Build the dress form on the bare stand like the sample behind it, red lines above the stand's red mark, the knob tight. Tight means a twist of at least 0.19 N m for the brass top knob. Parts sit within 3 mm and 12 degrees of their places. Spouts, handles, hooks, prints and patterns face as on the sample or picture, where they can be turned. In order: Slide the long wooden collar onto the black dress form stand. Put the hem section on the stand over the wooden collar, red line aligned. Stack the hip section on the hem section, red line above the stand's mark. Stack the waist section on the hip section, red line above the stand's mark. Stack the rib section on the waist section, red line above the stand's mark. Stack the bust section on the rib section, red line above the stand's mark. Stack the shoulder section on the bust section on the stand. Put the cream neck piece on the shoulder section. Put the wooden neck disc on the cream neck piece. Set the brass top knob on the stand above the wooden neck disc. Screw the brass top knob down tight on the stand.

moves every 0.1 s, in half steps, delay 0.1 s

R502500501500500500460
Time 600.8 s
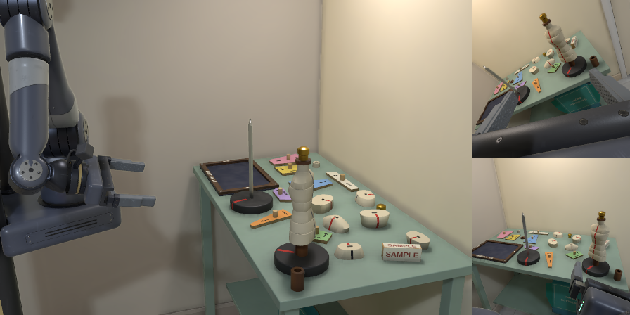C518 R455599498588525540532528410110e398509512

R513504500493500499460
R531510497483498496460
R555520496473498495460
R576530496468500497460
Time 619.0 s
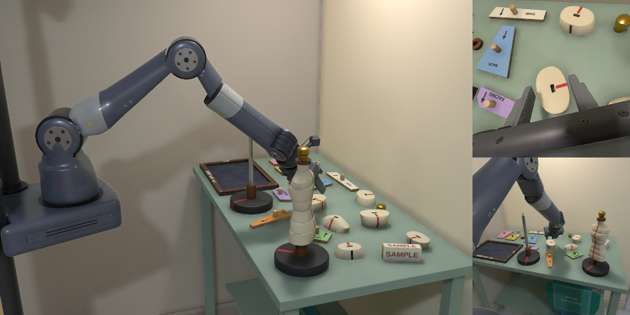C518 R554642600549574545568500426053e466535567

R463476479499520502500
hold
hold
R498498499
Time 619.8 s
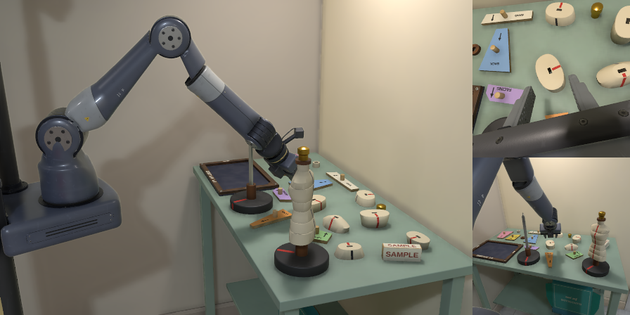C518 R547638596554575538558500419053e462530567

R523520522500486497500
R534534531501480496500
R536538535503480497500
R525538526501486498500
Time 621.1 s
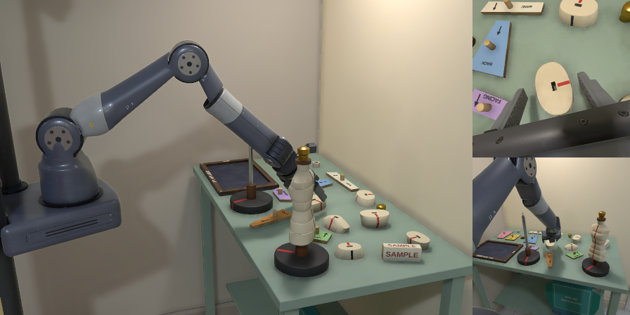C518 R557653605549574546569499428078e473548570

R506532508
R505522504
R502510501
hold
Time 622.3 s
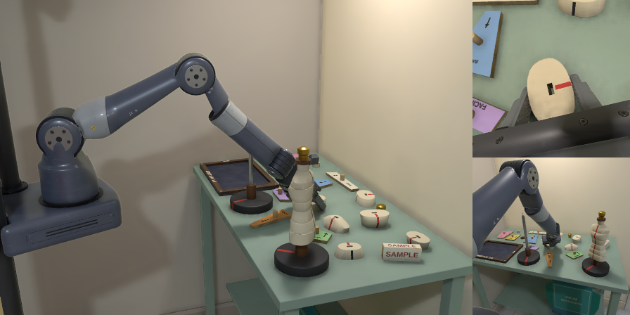C518 R559660606549574546569499428058e475553571

R498464499501502498494
R488444490501510498500
R466432475500520500500
R448430462500530503500
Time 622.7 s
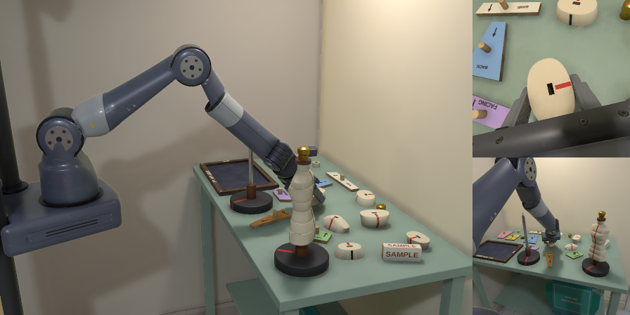C518 R556650604553573543564499423057e471543570

R437436453499534504500
R433442450499536504500
R431446451499536504500
R429450454499536504500
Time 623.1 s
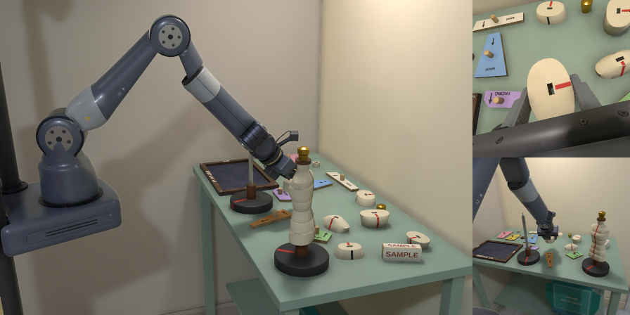C518 R542637594560575528541501409057e458525569

R429450457499538504500
R429452460499538504500
R430454468499536504500
R430454475499536502500
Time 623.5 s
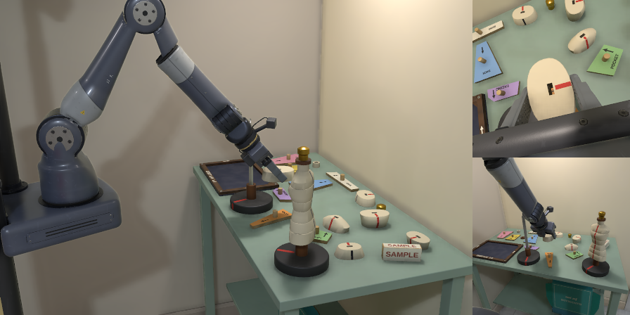C518 R527626585563577511515501401057e443513569

R432454482499538502500
R432456491499536502500
R430458497497536500500
R429456501497538500500
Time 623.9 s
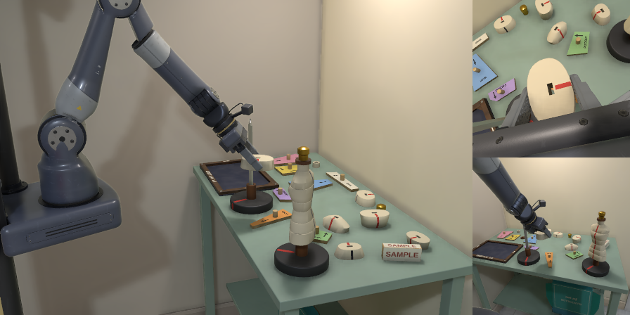C518 R513617583563577492488500401057e428504571

R428454505497536500500
R427454507498536499500
R427454507498538499500
R427456507498538499500
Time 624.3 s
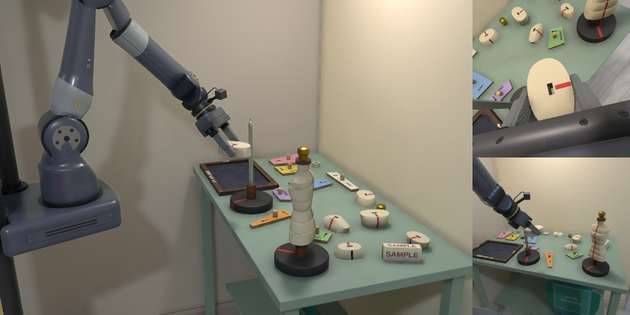C518 R497607584560576474461499408057e414499571

R426458508498536499500
R426456508498536499500
R426456508498536499500
R423456509498536499500
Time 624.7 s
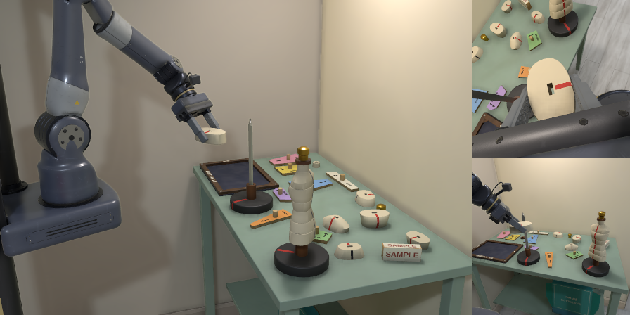C518 R481598585551575458438499421057e404497569

R420456509500538497500
R421456510500536497500
R421458510498536499500
R433464509498532499500
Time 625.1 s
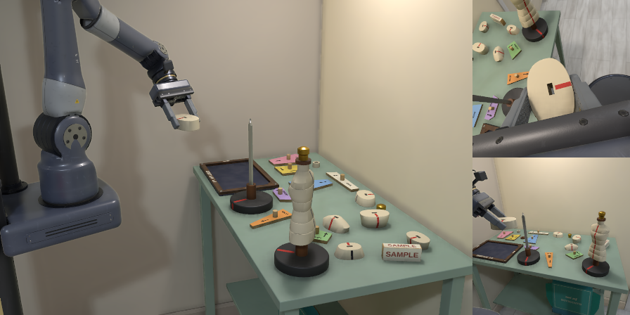C518 R463589587540574446420500440057e397496566

R448470506500524500500
R469480503500516500500
R487492503
hold
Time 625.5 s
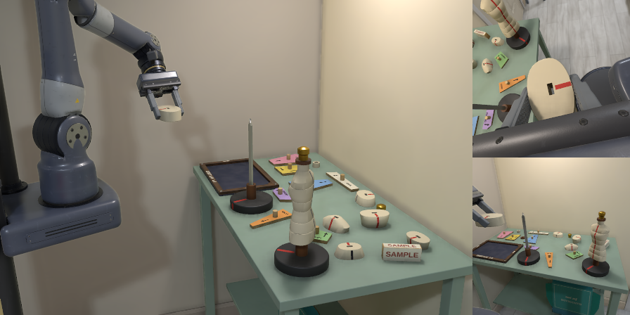C518 R455585588533574441413500451057e396496565

hold
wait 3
R504500498
R504502498
hold
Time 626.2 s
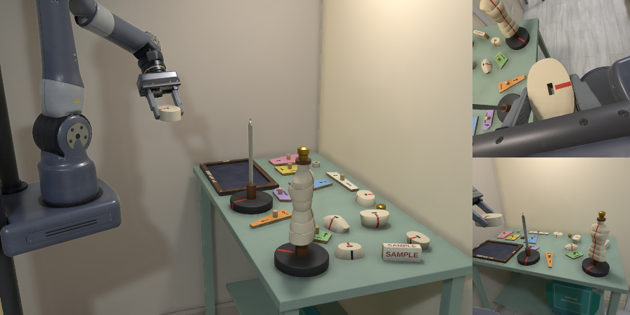C518 R456585588533574441413500451057e396496565

hold
hold
B503500500
B512501500
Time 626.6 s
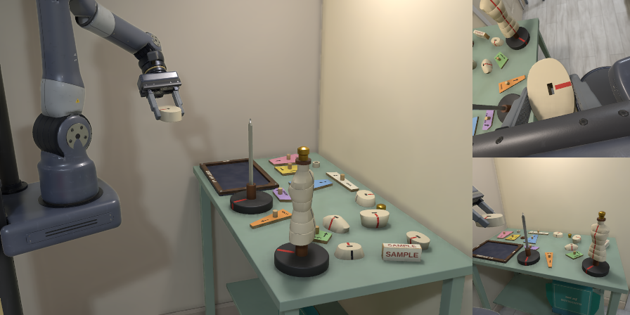C518 R456585588533574441413500451057e396496565

B525503500
B538505500
B548506499
B555506499
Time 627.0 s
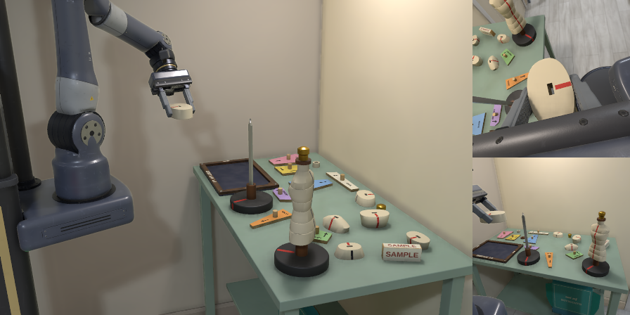C518 R467585598533574441413500451057e408496575

B561506500
B562507500
B561507499
B557507499
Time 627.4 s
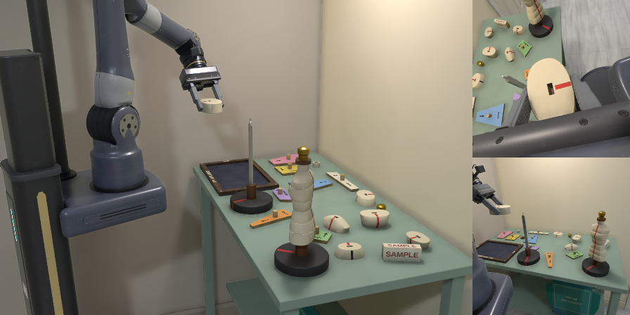C518 R488585615533574441413500451057e428496592

B549506500
B541504500
B530503500
B516502500
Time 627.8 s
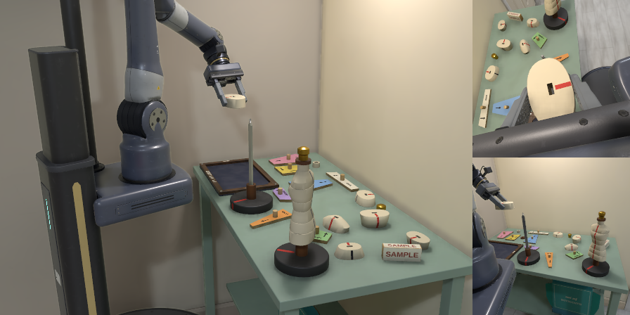C518 R503585627533574441413500451057e442496604

hold
hold
hold
hold
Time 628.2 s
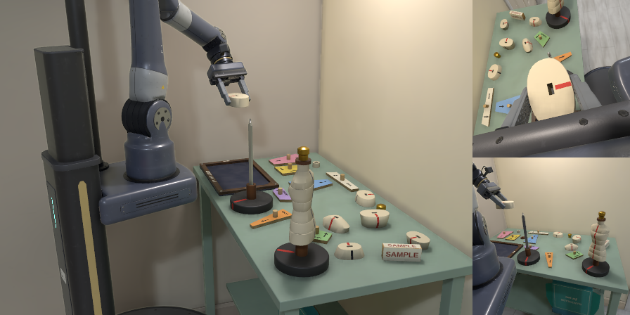C518 R503585627533574441413500451057e443496605

hold
hold
R508500481
R518500460502500501500
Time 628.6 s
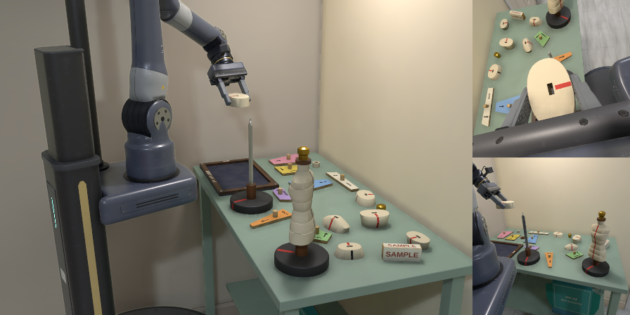C518 R504585626533574441413500451057e443496605

R525500448
R526500444500500503500
R526502444
R525504445500500503500
